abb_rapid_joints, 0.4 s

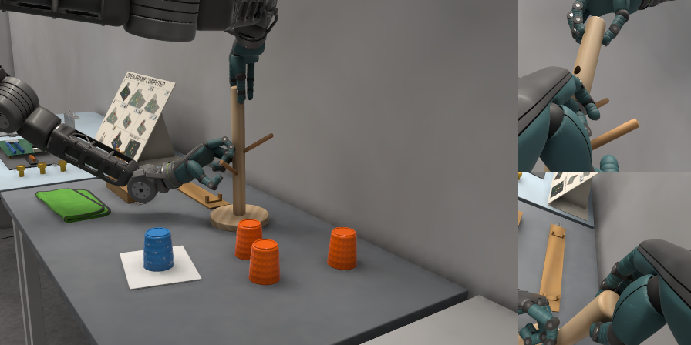R joints 81 31 -80 72 98 -58 -29, 651 -80 1098, 1 1 -100, 43 90 1, 20, tips 14 30 124, 22 67 125, 4 63 124, -12 62 121. L joints 34 2 -59 42 24 48 48, 612 -105 945, 39 -91 -16, -59 -11 -80, 28, tips 16 -18 106, 16 -77 107, 6 -44 74, -11 -40 69. Torso joints 453. Base. Camera 7 -1094 1262, 55 79 -27, 82 -56 2
T_ROB_R: MoveAbsJ [80.7,30.7,-80.4,71.9,98.2,-57.9,-29.1], vmax, fine, tool0;
T_ROB_R: g_MoveTo 20.5;
T_ROB_R: Set_thumb [13.9,29.7,123.7];
T_ROB_R: Set_index [21.6,66.9,125.3];
T_ROB_R: Set_middle [4.1,63.4,124.3];
T_ROB_R: Set_ring [-12.4,61.5,121.3];
T_ROB_L: MoveAbsJ [33.8,2.3,-59.0,41.6,24.0,47.9,47.6], vmax, fine, tool0;
T_ROB_L: g_MoveTo 27.6;
T_ROB_L: Set_thumb [16.0,-17.8,106.5];
T_ROB_L: Set_index [16.3,-77.1,107.2];
T_ROB_L: Set_middle [5.8,-43.6,74.2];
T_ROB_L: Set_ring [-10.6,-40.4,69.4];
Set_torso [453.1];
Set_base [0.0,0.0,0.0];

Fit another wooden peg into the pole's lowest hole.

T_ROB_R: MoveAbsJ [80.7,30.8,-80.7,72.4,98.0,-58.2,-28.6], vmax, fine, tool0;
T_ROB_R: g_MoveTo 5.4;
T_ROB_R: Set_thumb [18.9,51.7,115.7];
T_ROB_R: Set_index [20.5,48.4,119.0];
T_ROB_R: Set_middle [4.9,57.5,121.8];
T_ROB_R: Set_ring [-12.4,62.1,121.3];
T_ROB_L: MoveAbsJ [24.7,13.0,-53.9,66.3,27.2,34.4,42.3], vmax, fine, tool0;
T_ROB_L: g_MoveTo 27.9;
T_ROB_L: Set_thumb [16.0,-17.2,106.9];
T_ROB_L: Set_index [15.8,-76.7,107.2];
T_ROB_L: Set_middle [5.6,-43.8,73.9];
T_ROB_L: Set_ring [-9.6,-40.4,67.4];
